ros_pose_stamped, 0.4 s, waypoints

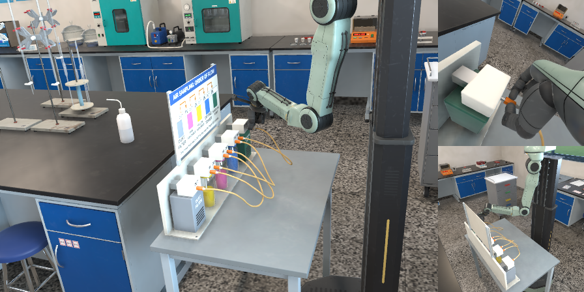R 445 -390 164, 21 1 -98, -9 -100 -3, 1, tips 22 41 129, 25 68 131, 8 54 76, -14 52 67. Base. Camera 71 1459 895, 26 -88 -39, -97 -25 -9
pose: {position: {x: 0.4450, y: -0.3897, z: 0.1638}, orientation: {x: -0.994, y: 0.045, z: -0.103, w: 0.011}}
gripper: {position: 0.0007}
thumb: {thumb_x: 0.0223, thumb_y: 0.0409, thumb_z: 0.1288}
index: {index_x: 0.0252, index_y: 0.0678, index_z: 0.1309}
middle: {middle_x: 0.0080, middle_y: 0.0536, middle_z: 0.0758}
ring: {ring_x: -0.0136, ring_y: 0.0521, ring_z: 0.0675}
base: {forward: 0.0000, left: 0.0000, turn_left: 0.000}

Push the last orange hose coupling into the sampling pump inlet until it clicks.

pose: {position: {x: 0.4472, y: -0.3904, z: 0.1636}, orientation: {x: -0.994, y: 0.045, z: -0.104, w: 0.011}}
gripper: {position: 0.0000}
thumb: {thumb_x: 0.0272, thumb_y: 0.0639, thumb_z: 0.1148}
index: {index_x: 0.0289, index_y: 0.0479, index_z: 0.1174}
middle: {middle_x: 0.0079, middle_y: 0.0531, middle_z: 0.0766}
ring: {ring_x: -0.0136, ring_y: 0.0522, ring_z: 0.0675}
